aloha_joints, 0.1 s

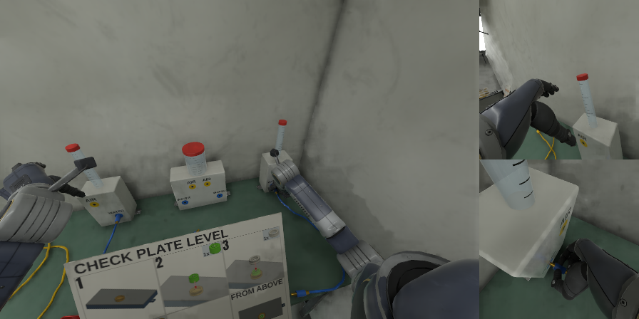R joints 51 45 -62 91 16 -93 109, 560 -324 32, 40 31 -86, 10 -95 -30, 2, tips 18 34 107, 18 57 109, 7 45 63, -10 43 56, -22 42 50. L joints 55 61 -64 117 -3 -90 78, 561 329 280, 67 14 -72, -47 -67 -57, 96, tips 15 12 123, 21 -106 124, 4 -106 125, -13 -107 122, -28 -104 102. Torso joints 520. Base. Camera 114 -26 595, 76 -24 -61, -30 -95 0
[0.962, 1.057, -1.117, 2.040, -0.046, -1.579, 1.361, 1.00, 0.015, 0.012, 0.123, 0.021, -0.106, 0.124, 0.004, -0.106, 0.125, -0.013, -0.107, 0.122, -0.028, -0.104, 0.102, 0.897, 0.783, -1.078, 1.589, 0.285, -1.630, 1.910, 0.02, 0.018, 0.034, 0.107, 0.018, 0.057, 0.109, 0.007, 0.045, 0.063, -0.010, 0.043, 0.056, -0.022, 0.042, 0.050, 0.520, 0.000, 0.000, 0.000]

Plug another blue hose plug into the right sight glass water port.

[0.961, 1.057, -1.117, 2.037, -0.046, -1.577, 1.362, 1.00, 0.015, 0.012, 0.123, 0.021, -0.106, 0.124, 0.004, -0.106, 0.125, -0.013, -0.107, 0.122, -0.028, -0.104, 0.102, 0.887, 0.792, -1.073, 1.579, 0.289, -1.629, 1.910, 0.00, 0.022, 0.058, 0.092, 0.023, 0.035, 0.092, 0.007, 0.045, 0.062, -0.010, 0.043, 0.056, -0.022, 0.042, 0.051, 0.520, 0.000, 0.000, 0.000]
